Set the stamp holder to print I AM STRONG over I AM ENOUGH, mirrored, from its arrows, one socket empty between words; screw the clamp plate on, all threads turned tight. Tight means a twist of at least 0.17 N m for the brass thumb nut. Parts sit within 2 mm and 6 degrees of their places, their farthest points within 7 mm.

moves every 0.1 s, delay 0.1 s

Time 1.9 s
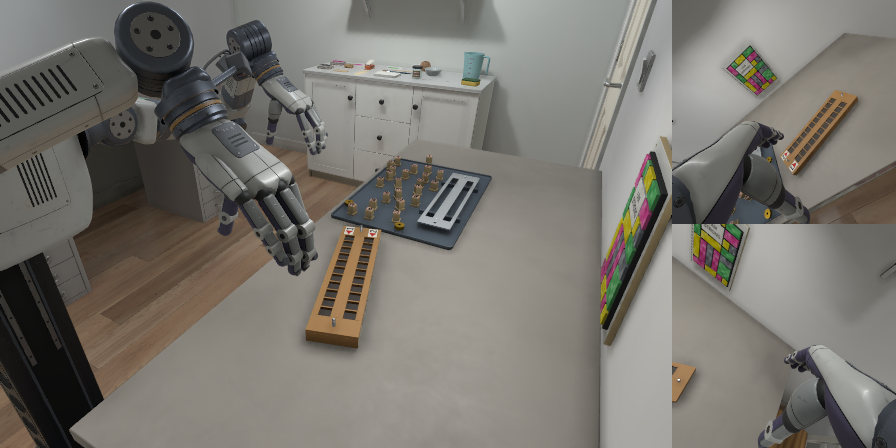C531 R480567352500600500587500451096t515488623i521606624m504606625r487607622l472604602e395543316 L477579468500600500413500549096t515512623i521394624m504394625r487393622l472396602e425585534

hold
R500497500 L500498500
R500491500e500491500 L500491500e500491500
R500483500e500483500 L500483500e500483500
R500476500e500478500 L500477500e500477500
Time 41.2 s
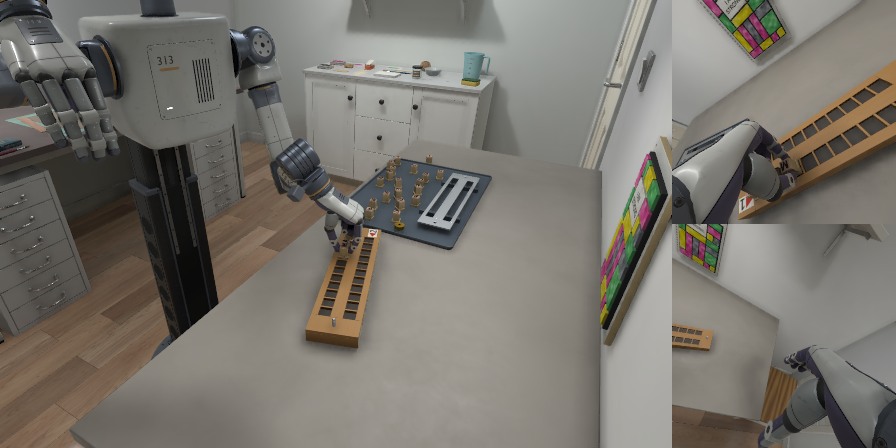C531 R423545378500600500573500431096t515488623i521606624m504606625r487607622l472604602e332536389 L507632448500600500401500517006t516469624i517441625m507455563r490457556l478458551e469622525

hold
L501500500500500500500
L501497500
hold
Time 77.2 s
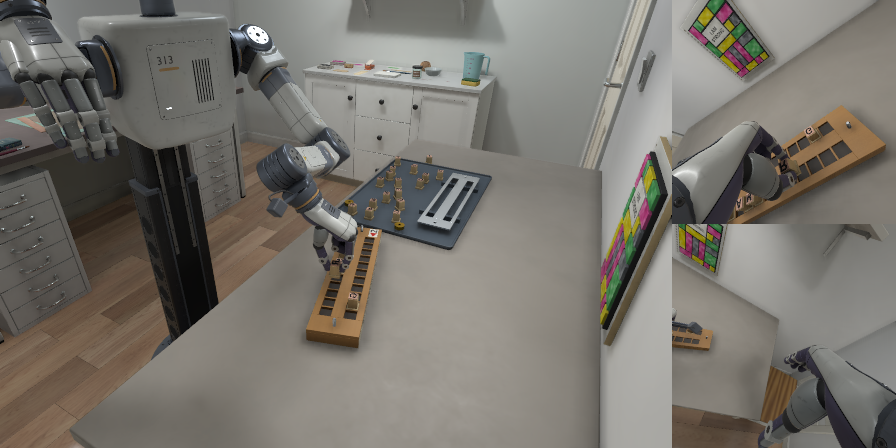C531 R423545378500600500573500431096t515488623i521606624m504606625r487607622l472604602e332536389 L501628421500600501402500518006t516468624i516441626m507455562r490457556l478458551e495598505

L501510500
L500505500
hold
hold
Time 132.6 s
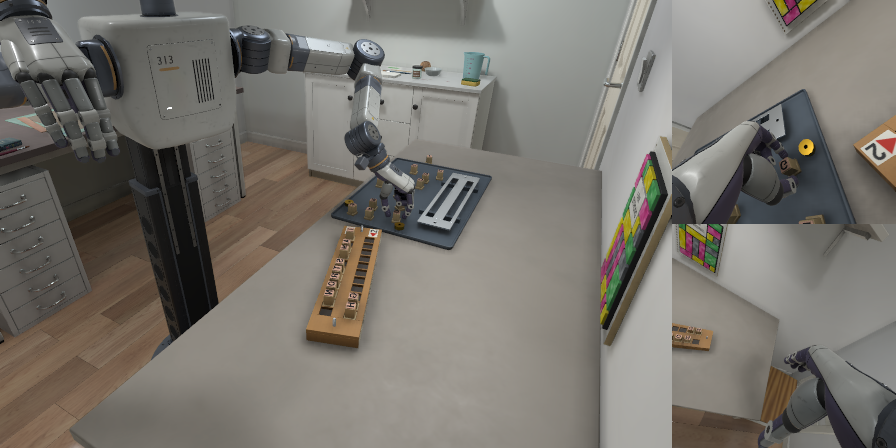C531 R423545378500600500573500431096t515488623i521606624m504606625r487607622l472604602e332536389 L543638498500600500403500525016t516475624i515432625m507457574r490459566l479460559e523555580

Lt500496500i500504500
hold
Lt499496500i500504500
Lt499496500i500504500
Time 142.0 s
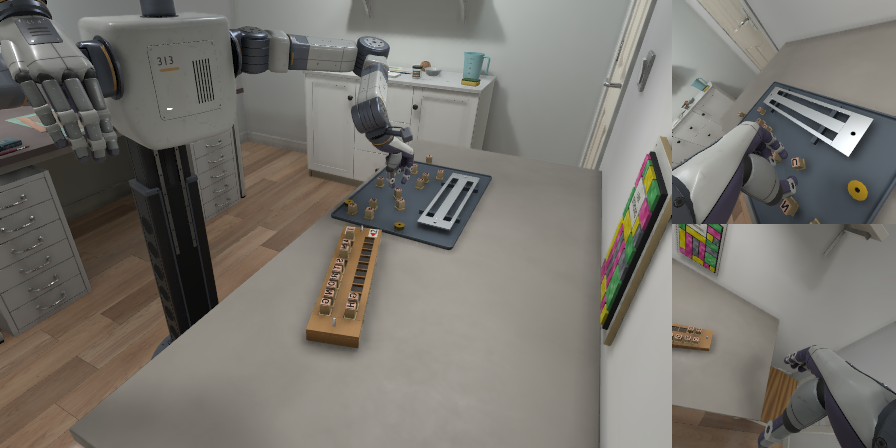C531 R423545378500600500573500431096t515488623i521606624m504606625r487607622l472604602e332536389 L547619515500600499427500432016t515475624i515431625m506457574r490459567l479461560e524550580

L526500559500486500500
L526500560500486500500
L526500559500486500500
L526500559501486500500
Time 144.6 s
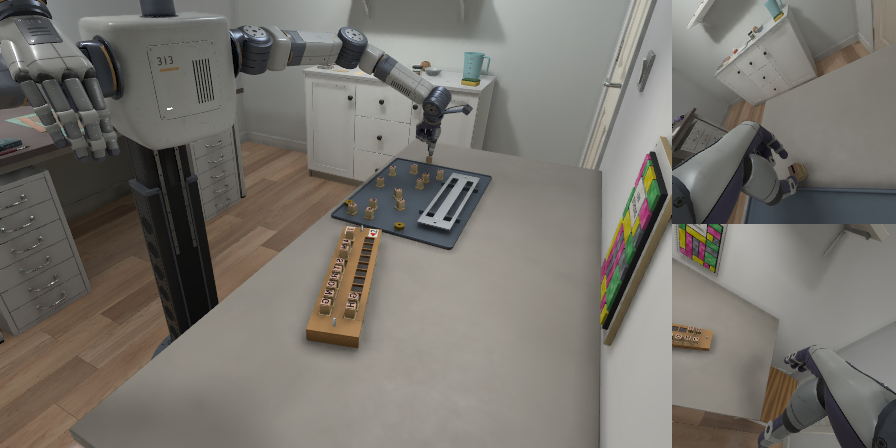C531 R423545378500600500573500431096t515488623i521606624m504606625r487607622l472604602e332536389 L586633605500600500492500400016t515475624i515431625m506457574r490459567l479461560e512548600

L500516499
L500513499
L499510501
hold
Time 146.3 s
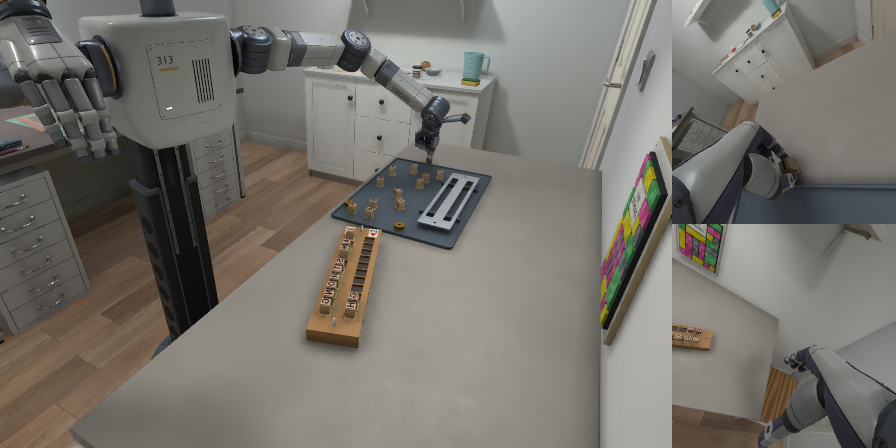C531 R423545378500600500573500431096t515488623i521606624m504606625r487607622l472604602e332536389 L586639605500600500492500400005t515468624i516440625m506457572r490459564l479461558e514550598

L500494500t501484495m500500497r500500497l501499498
L500488500i502516494m500500497l500500498
L500483500m500500497r499500497l500500498
L500481500t502484495m500500497l500500498
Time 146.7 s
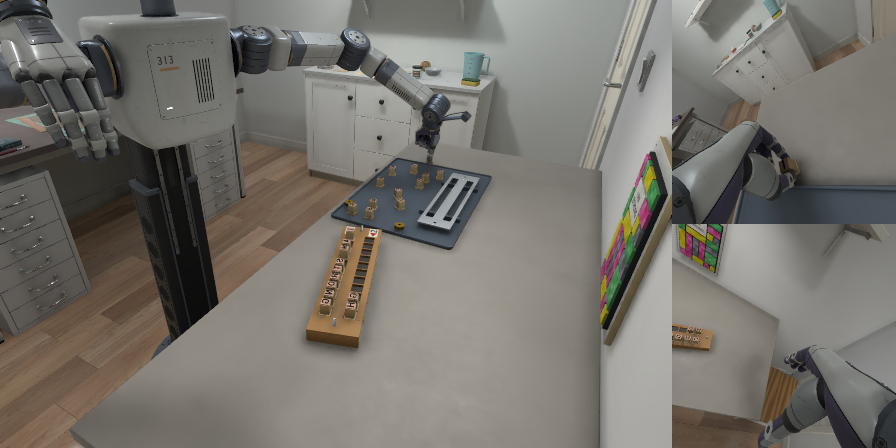C531 R423545378500600500573500431096t515488623i521606624m504606625r487607622l472604602e332536389 L586636604500600500492500400004t515468624i516440625m506457569r491460561l479460555e512548599

L500486500m500500497r500500497l500499498
L500495500
Lm500500497r500499498l500499498
hold
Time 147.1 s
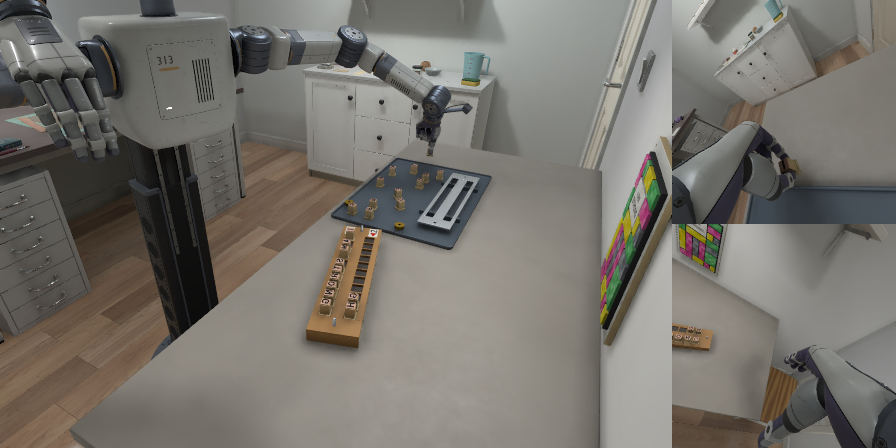C531 R423545378500600500573500431096t515488623i521606624m504606625r487607622l472604602e332536389 L586631605500600500492500400004t515468624i516440625m507456565r490460558l479460553e511547601

hold
Lm500499499r500499499l500499499
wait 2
L500490499r499499499
L499479498500501500500
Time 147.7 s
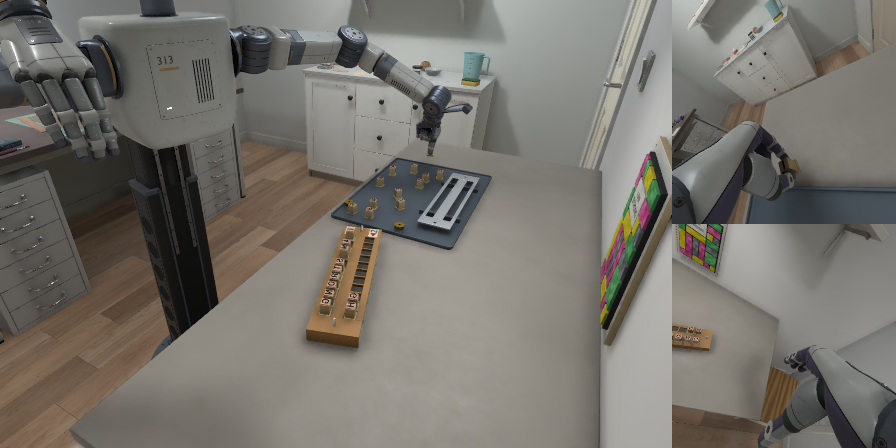C531 R423545378500600500573500431096t515488623i521606624m504606625r487607622l472604602e332536389 L586631605500600500492500400005t515468624i516440625m507456563r490458557l478458551e511547601

L496472491500503500500
L491472482500506500500
L485479468500511500500
L480488455500515500500
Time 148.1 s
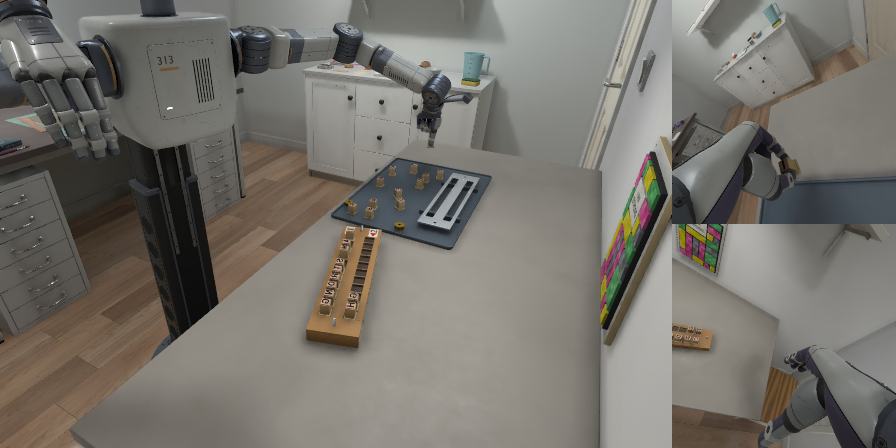C531 R423545378500600500573500431096t515488623i521606624m504606625r487607622l472604602e332536389 L583620599501600500485500401005t515468624i516440625m507456563r489457556l478458551e507544606

L477495447500518501500
L476499445500519501500
L475501444500519500500
L475501444499519500500
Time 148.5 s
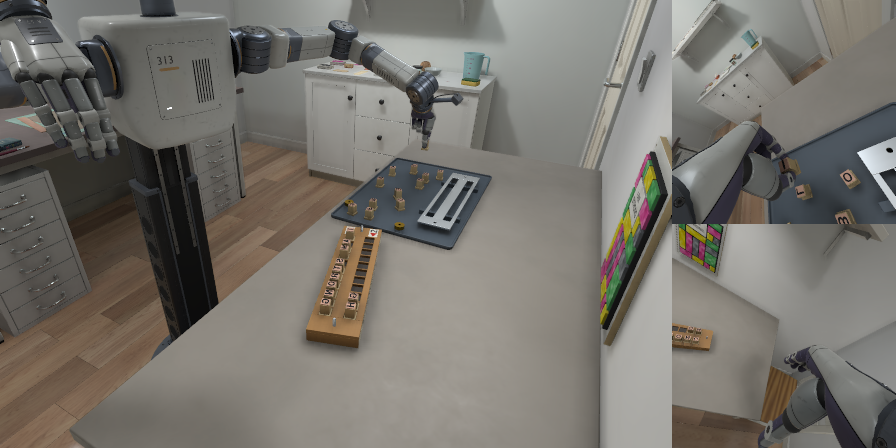C531 R423545378500600500573500431096t515488623i521606624m504606625r487607622l472604602e332536389 L573618576500600501460501408005t515468624i516440625m507456563r489457556l478458551e506543607

L474500443499520501500
L475500443500520501500
L475501444500519500500
L475501443499519500500
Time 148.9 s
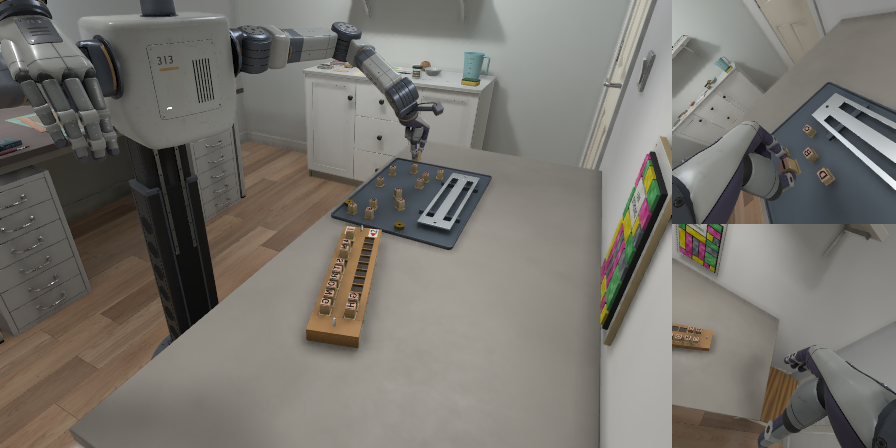C531 R423545378500600500573500431096t515488623i521606624m504606625r487607622l472604602e332536389 L562618552500600501435501424005t515468624i516440625m507456563r489457556l478458551e510545603

L475500443499519501500e519505477
L475500444500519501500
L475499444500519500500
L474501443500520500500
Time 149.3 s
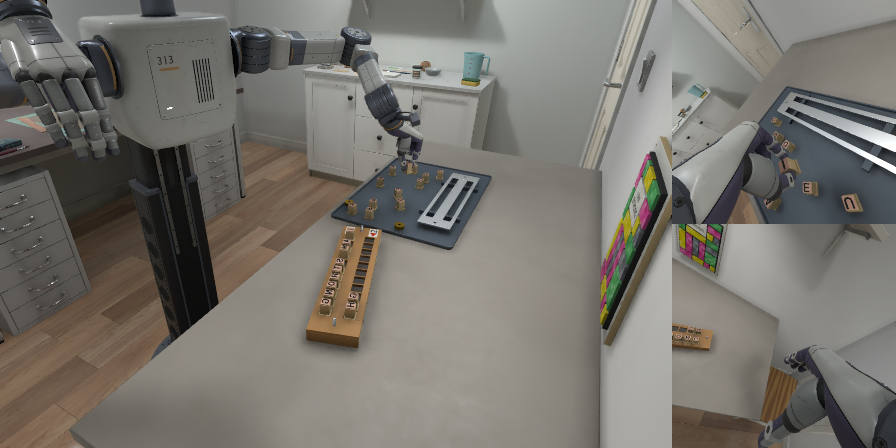C531 R423545378500600500573500431096t515488623i521606624m504606625r487607622l472604602e332536389 L551618528500600500416500445005t515468624i516440625m507456563r489457556l478458551e518548591

L475500444500519500500
L474500443500519501500e519505460
L474500443500520501500
L475500444499520500500
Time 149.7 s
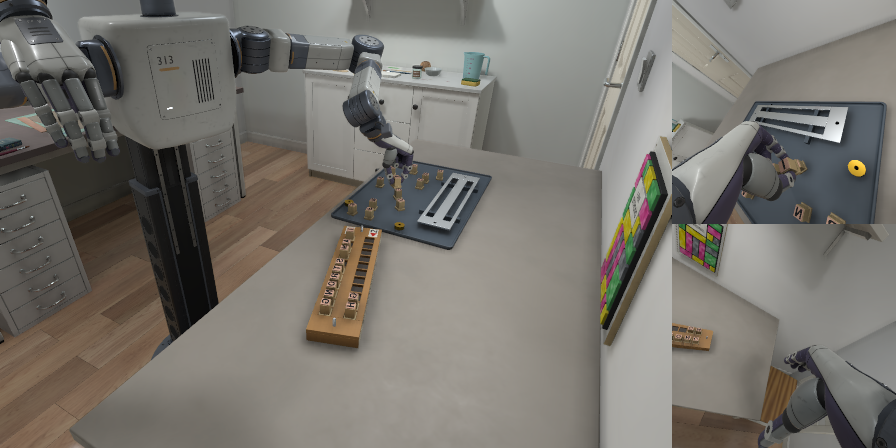C531 R423545378500600500573500431096t515488623i521606624m504606625r487607622l472604602e332536389 L540618504500600501404500471005t515468624i516440625m507456563r489457556l478458551e526551575

L475500443499519500500t503483495i502515495
L475501444500519500500
L476503447500518500500e506505455
L478506452499517500500e503504460
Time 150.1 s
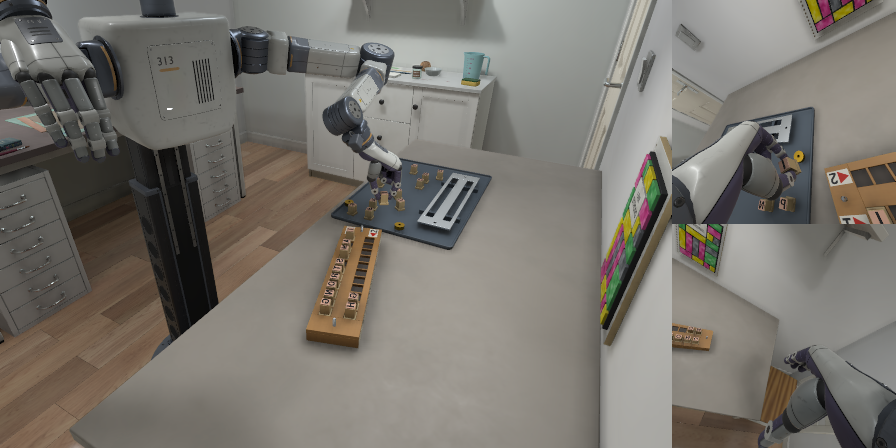C531 R423545378500600500573500431096t515488623i521606624m504606625r487607622l472604602e332536389 L529618480500600501400500500005t516467624i515439625m507456563r489457556l478458551e529555555

L483513463499513500500e500508468
L489521475500509500500t502485495i503517494e499511478
L495524488e498511488
L498523496e498511495
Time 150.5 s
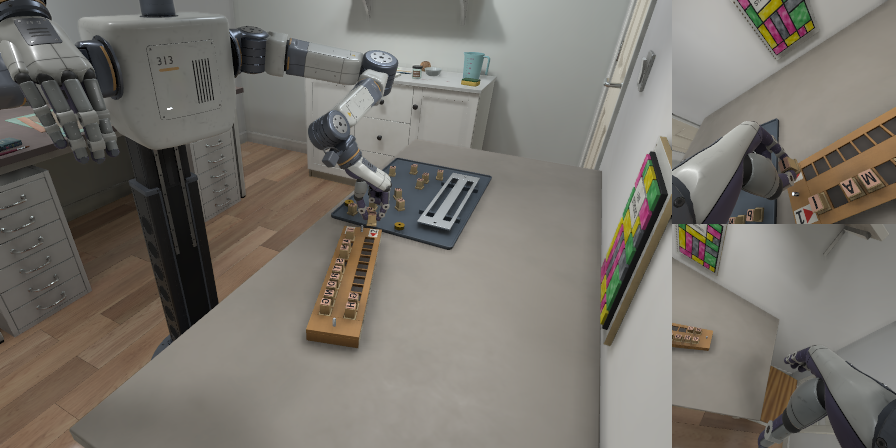C531 R423545378500600500573500431096t515488623i521606624m504606625r487607622l472604602e332536389 L522625465500600501401500517005t516467624i516439625m507456563r489457556l478458551e529559544

L500517500499500500500e498508498
L500510500
L500504500
hold
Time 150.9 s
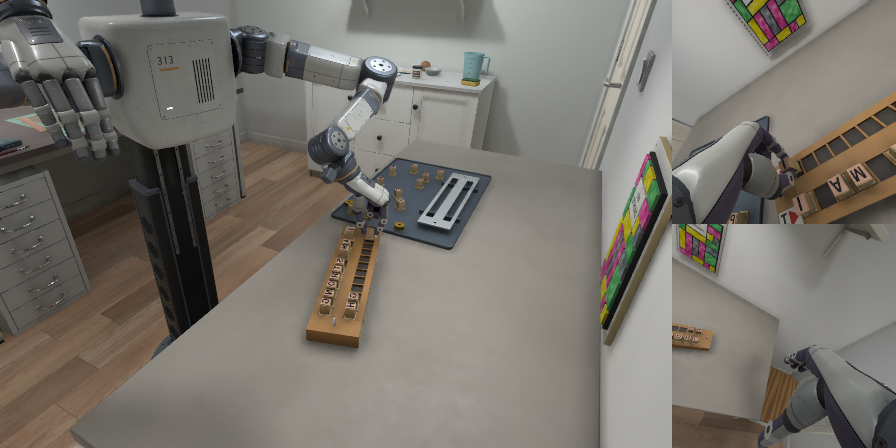C531 R423545378500600500573500431096t515488623i521606624m504606625r487607622l472604602e332536389 L522631465500600500401500517005t516467624i516439625m507456563r489457556l478458551e529561544

hold
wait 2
L500500500500502500500
L499502500500505500500
L499503501500505500500
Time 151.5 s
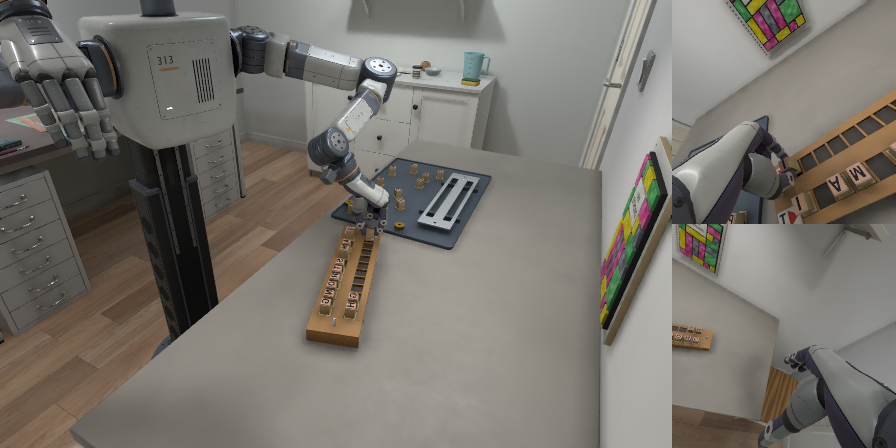C531 R423545378500600500573500431096t515488623i521606624m504606625r487607622l472604602e332536389 L522631465500600500402500519005t516467624i516439625m507456563r489457556l478458551e529561544

L500504501
L500504500
L500505500
L500505500
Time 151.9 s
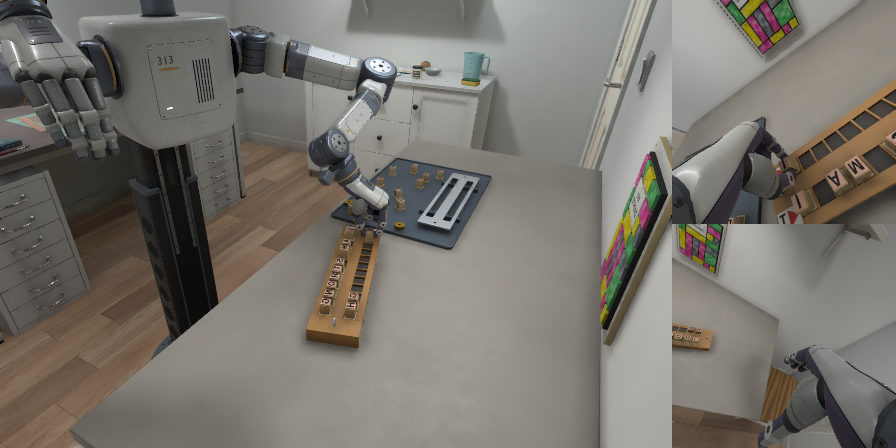C531 R423545378500600500573500431096t515488623i521606624m504606625r487607622l472604602e332536389 L522633465500600500403500523005t516467624i516439625m507456563r489457556l478458551e528562545

hold
hold
Lt500490497i501511496
Lt500498499i500503499
Lt500501500i500498500
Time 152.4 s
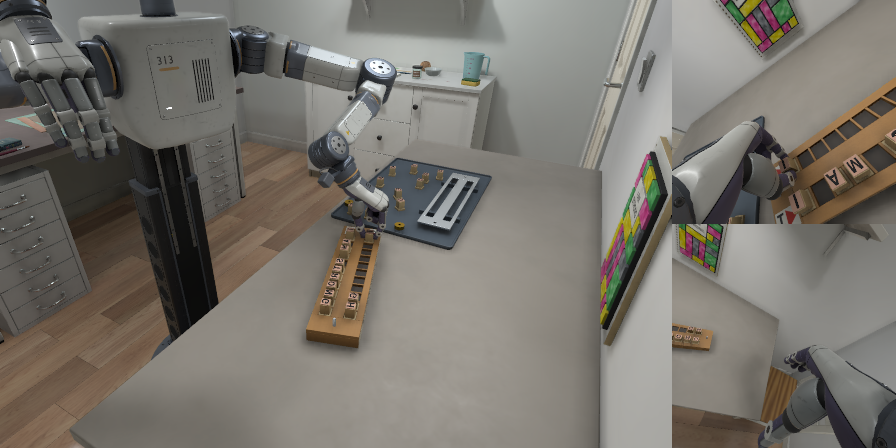C531 R423545378500600500573500431096t515488623i521606624m504606625r487607622l472604602e332536389 L522634465500600500403500523006t516468624i515439625m507456563r489457556l478458551e528562545

L500501500t500503500i500496500
Lt500506500i500494500m500500501r500500501l500500501
Lt500506500i500494500m500500504r500500503l501502503
Li500496500m500500506r500501503l501503504
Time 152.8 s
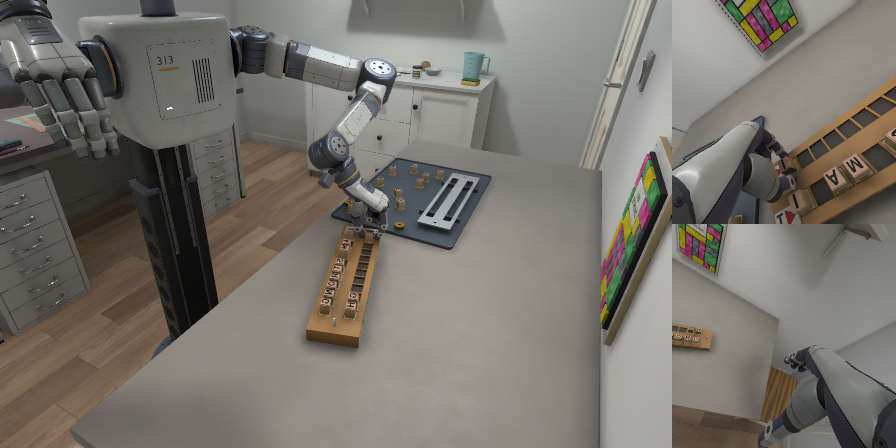C531 R423545378500600500573500431096t515488623i521606624m504606625r487607622l472604602e332536389 L522634465500600500403500523014t516474624i515433625m507456564r490458557l478459552e528562545

Lm500500506r500502506l500501504
L500497500m500500506r500501505l500500503
L500488500t499500500m500500502l500500503
L501479502500501500500m499500502r500500502
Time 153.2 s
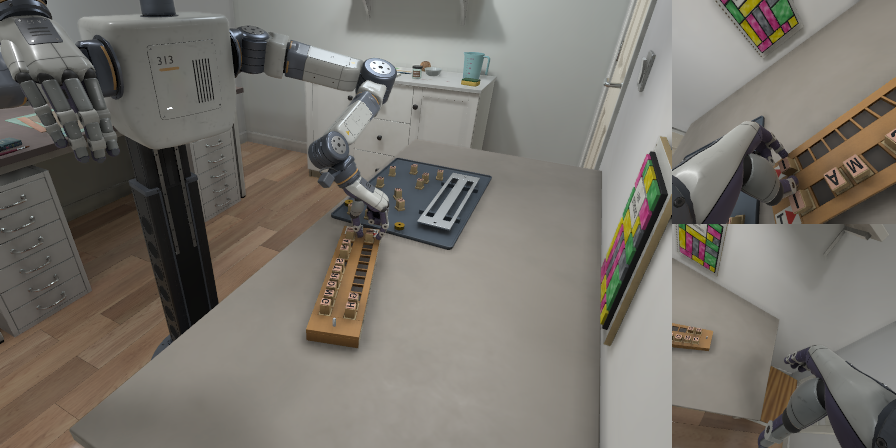C531 R423545378500600500573500431096t515488623i521606624m504606625r487607622l472604602e332536389 L522632465500600500403500522017t515475624i516431625m507456571r490459563l478460557e529561545

L502472508500504500500m499500502r500500502l501500502
L504471518500508500500m500500502e503478528
L508477533500513500500m500500502r500500502l501500501
L511486545500518501500
